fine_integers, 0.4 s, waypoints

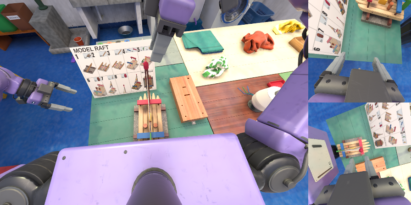R 344 -29 435, 1 26 -97, 100 -4 0, 31. L 360 371 184, 1 -56 -83, -100 -1 0, 84. Base. Head -5 65. Camera 111 -3 622, 42 -4 -91, -9 -100 0
34398,-2901,43544,-21202,-20454,-2827,3136,35997,37149,18408,19005,-18730,5744,8439,0,0,0,-878,11346

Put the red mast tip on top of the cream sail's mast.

30843,-13630,42744,-21260,-20412,-2758,3229,36021,36891,18409,19096,-18746,5801,8352,-16,0,1,-879,11346
